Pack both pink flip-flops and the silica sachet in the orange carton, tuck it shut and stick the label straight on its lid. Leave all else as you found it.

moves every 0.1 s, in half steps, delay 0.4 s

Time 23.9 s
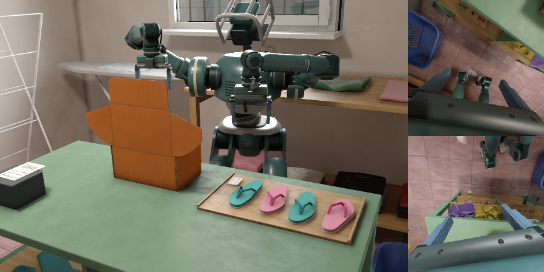C519 R450590659500600500598500482110e426549729 L539613608500600500402500520110e609569632

hold
R500496500 L500496500
R500488500e500488500 L500488500e500488500
R500476500e500476500 L500476500e500474500
R500466500e500466500 L500466500e500466500
R500456500e502460499 L500456500e500460500
R500450500e503456501 L500450500e498456501
R500456500e502458499 L500454500e498458501
R500462500e500462500 L500462500e500462500
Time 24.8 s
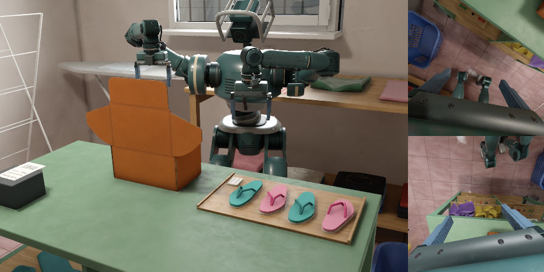C519 R450586659500600500598500482110e426546729 L539609608500600500402500520110e609566632

R500462500e500462500 L500462500e500462500
R500462500e500462500 L500464500e500462500
R500464500e500462500 L500466500e500464500
R500464500e500462500 L500464500e500462500
R500464500e500462500 L500462500e500462500
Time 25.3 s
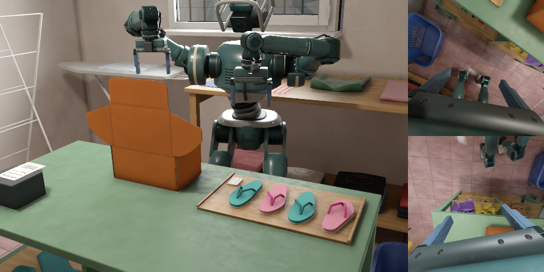C519 R450575659500600500598500482110e427535729 L539597608500600500402500520110e609555632

R500462500e500462500 L500460500e500462500
R500462500e500462500 L500462500e500462500
R500460500e500462500 L500462500e500462500
R500462500e500462500 L500464500e500462500
R500462500e500462500 L500462500e500462500
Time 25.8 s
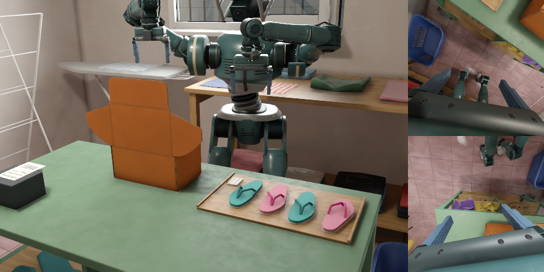C519 R450563659500600500598500482110e427524729 L539586608500600500402500520110e609544632

R500464500e500462500 L500464500e500464500
R500464500e500462500 L500462500e500464500
R500466500e498464501 L500466500e502464499
R500472500e496466500 L500472500e502466499
R500484500e496476500 L500484500e502476499
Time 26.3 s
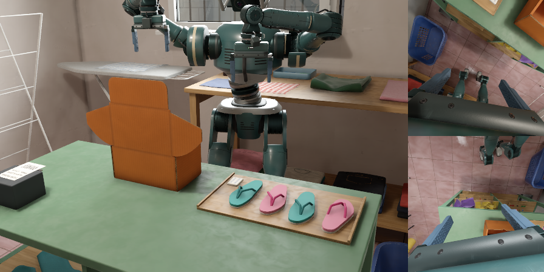C519 R450552659500600500598500482110e427514729 L539575608500600500402500520110e609534632

hold
hold
hold
hold
hold
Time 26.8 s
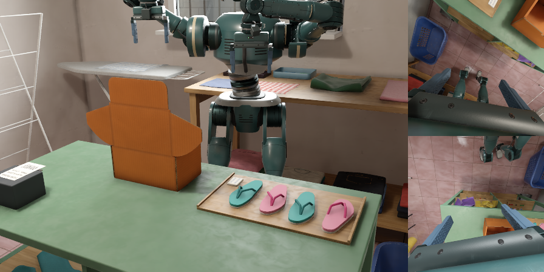C519 R450546659500600500598500482110e426505729 L539568609500600500402500520110e609525632

B502500498
B510501490
B523501478
B537501465
B548501454
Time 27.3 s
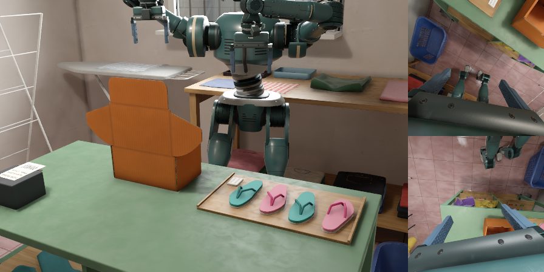C519 R450546659500600500598500482110e426505729 L539568608500600500402500520110e609525632

B555501446
B559500442
B561500441
B558500444
B552500449
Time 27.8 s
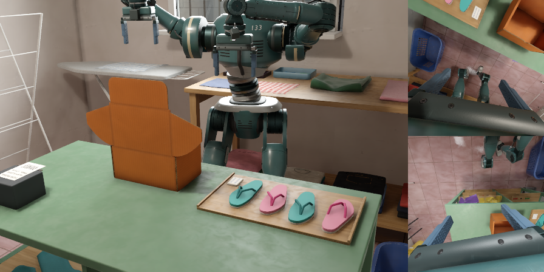C519 R439546653500600500595500470110e424505726 L521568593500600500405500531110e597525611

B544500456
B533501467
B521501479
hold
hold
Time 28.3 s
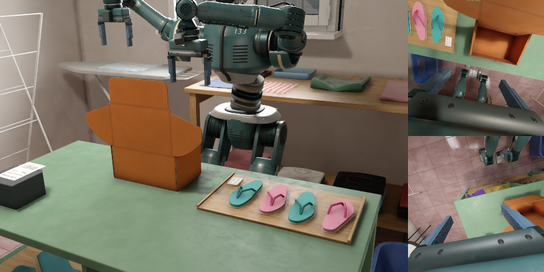C519 R418546647500600500587500450110e419505722 L485569571500600500414500551110e562525573

hold
hold
hold
hold
hold
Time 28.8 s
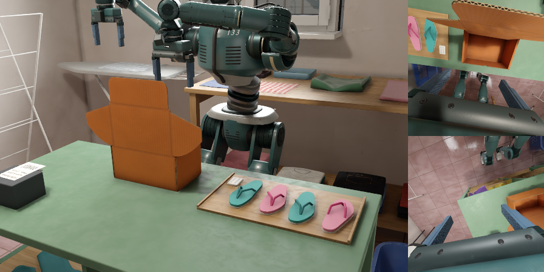C519 R414545648500600500584500446110e417505721 L476568568500600500417500555110e550525562

hold
R498500501500502500500
R493500504497506499500
R487500506494510499500
R482502509492516495500e500512519
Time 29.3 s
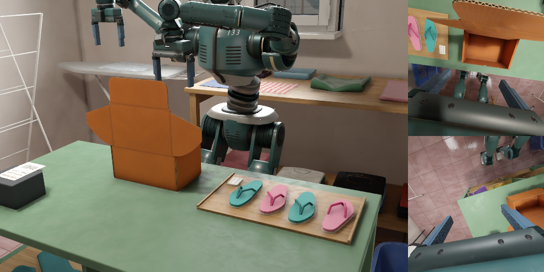C519 R414545647500600500584500446110e417505721 L476568568500600500417500555110e550525563

R477502512491520494500e502516525
R472504515489524493500e498524530
R469506518487530491500e495532534
R466510517485534488500e495538534
R463514516484536486500e495544534
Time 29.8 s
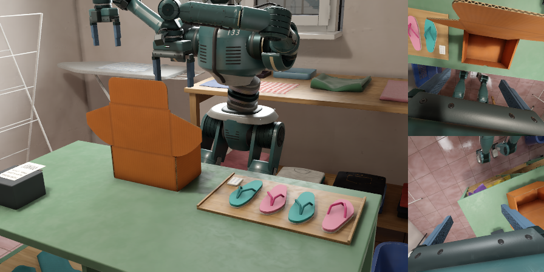C519 R410546649502600495578495438110e417507724 L476568567500600500417500555110e550525563

R463520516483536485500e493552533
R465526512483536480500e490558530
R467532504483538477500e489562524
R469536496484538475500e486566516
R474540486485536472500e483572506
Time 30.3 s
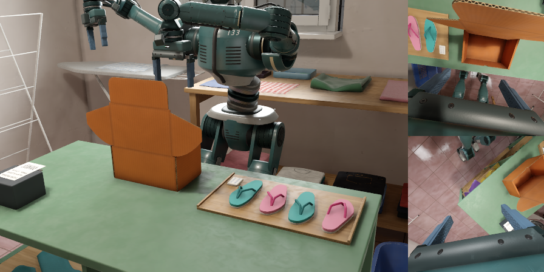C519 R401548654510597479555478419110e416516733 L476568567500600500417500555110e550525563

R481544474486532471500e480572494
R487546461488530470500e476572484
R496546448491526468500e476570473
R504542436494522468500e473564460
R514538425498518471500e472556449 Le503496501
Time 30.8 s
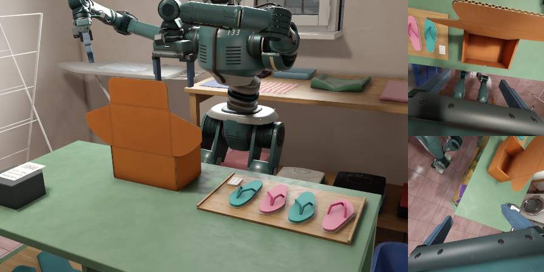C519 R393558653522589459516455412110e412534738 L476568568500600500417500555110e550525563

R522530415500514474500e473546439
R534524408503512475500e473536432
R540520411509508477500e477518430
R545516422514506481500e480508427
R549512431519504485500e484496430
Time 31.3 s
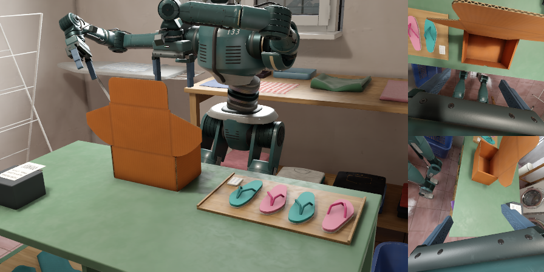C519 R393570637536577448483451415110e406553729 L476569567500600500416500555110e551524563

R546510442522504491500e487486430
R543504449523504495500e490476435
R540502455525506498500e494472438
R535498461525506503500e496464441
R529498467524506508500e499458446 Le500500500
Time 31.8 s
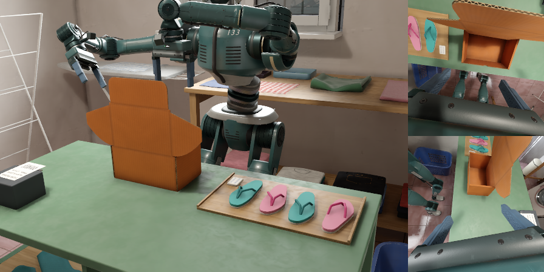C519 R405575614547576456469467411110e399557709 L476568567500600500417500555110e550524563

R523496473521508510500e503456453
R517494478519510512500e505458456
R512492481519510512500e508460460
R508492486517510513500e509460469
R505492490513510513500e508466476
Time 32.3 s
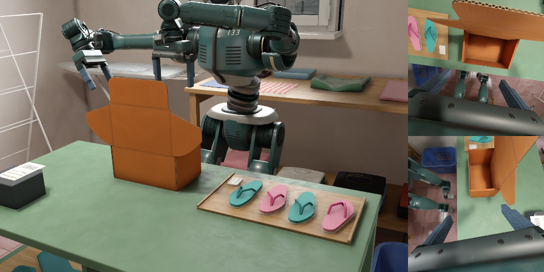C519 R414575603544586472464488407110e398549691 L476568567500600500417500555110e550524563

R502492492509508511500e508470483
R498494494508508509500e508472486
R498494497507506507500
R499496498504504507500
R499498498
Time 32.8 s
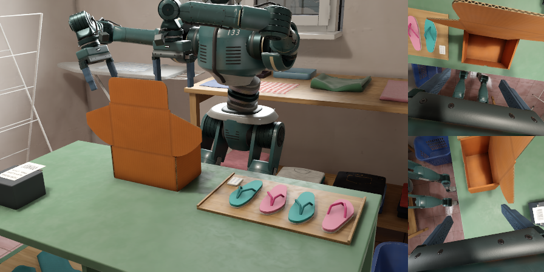C519 R417573599531593483456498410110e400538682 L476568567500600500417500555110e550524563

hold
hold
hold
hold
L498502504504498502500
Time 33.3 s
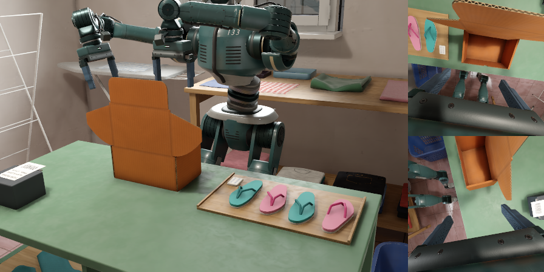C519 R417572598526596486453500412110e401533679 L476568567500600500417500555110e551524563

L492502510509494506500
L487504517514488510500
L483504522519482512500
L480502529526478514500e513510494
L474496533531474518500e519510493
L471490537537468521500e522512491
L466484540546462521500e524516489
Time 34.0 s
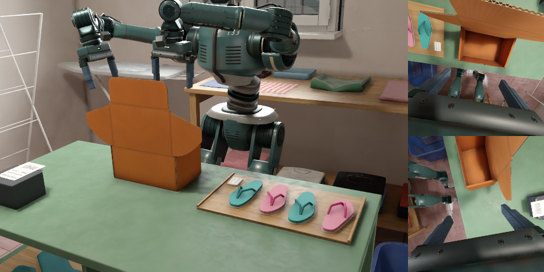C519 R417572598526596486453500412110e401533679 L475569570496600506414493551110e551526562

L462474538553456521500e524518489
L459460533561450518500e529522489
L459448526569444516500e536524489
L459436514578442515500e536526489
L460424497586438512500e541528490
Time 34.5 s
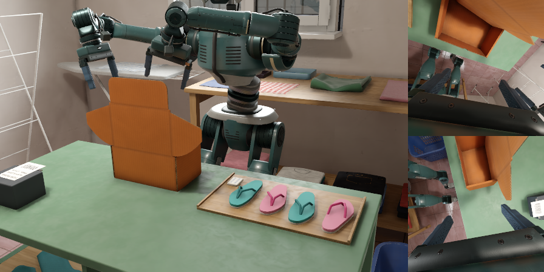C519 R417572598526596486453500412110e401533679 L467567579474591533408466518110e556529560

L465416475592436508500e540528492
L471412450600438505500e541530493
L478416424608438503500e542530495
L490426398616438500500e546530497
L504440375620440500500
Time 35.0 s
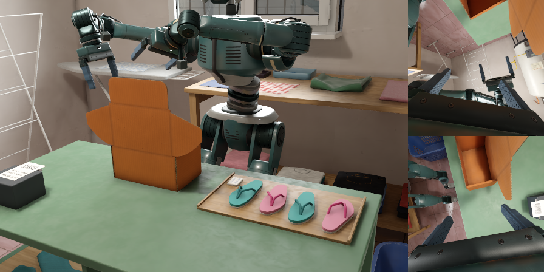C519 R417572598526596486453500412110e401533679 L457554585441556558420464452110e565535557

L519460353626440501500
L534488341630440503500
L552518335631442505500
L567548340629444506500
L584576348629442509500
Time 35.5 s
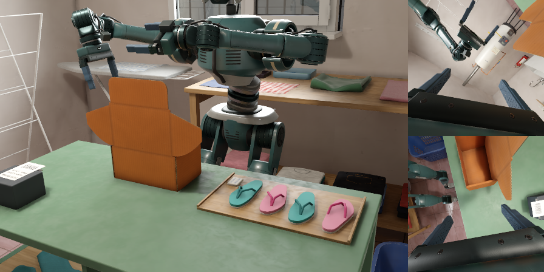C519 R417572598526596486453500412110e401534679 L452531561406497533470550419110e577543556

L595602366624440509500
L604620384616438507500
L611632406604436503500
L616638429592438496500
L618640447582442488500
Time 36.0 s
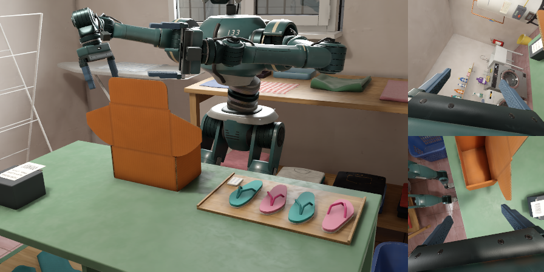C519 R417572598526596486453500412110e401533679 L467538518406494465488598515110e591550558

L616634467573446480500
L610626487566452477500
L604614503563456477500
L596598517562458478500
L586580528557460481500
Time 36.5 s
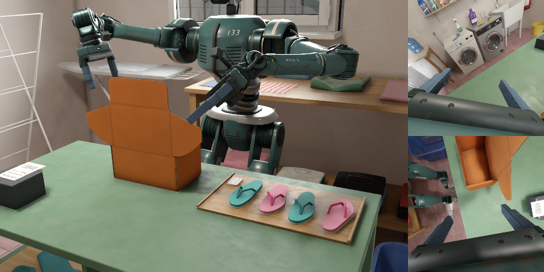C519 R417572598526596486453500412110e401534679 L498574494439546435457550575110e600554561

L576562535550464482500
L567548535547468484500
L557536535543470485500e491494496
L547524534536474486500e493486497
L536516531529480489500
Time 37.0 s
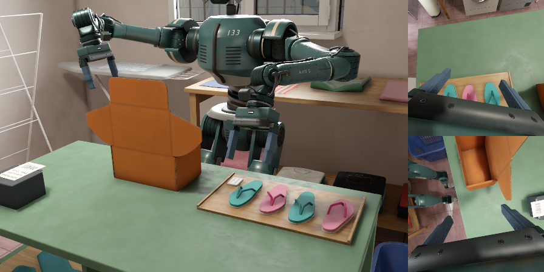C519 R417572598526596486453500412110e401534679 L526604496477588458431515570110e601555561

L529510527523484492500
L522506519517488494500
L515504512511492495500
L507502507
L501500502502500499500
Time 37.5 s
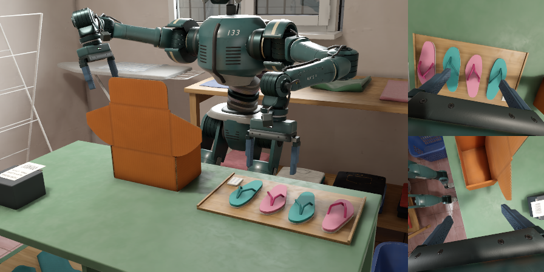C519 R417572598526596486453500412110e401534679 L541613506496599490415502553110e600554561

L500500500502500499500
hold
hold
L498516501500500500460
L499532503500500500460
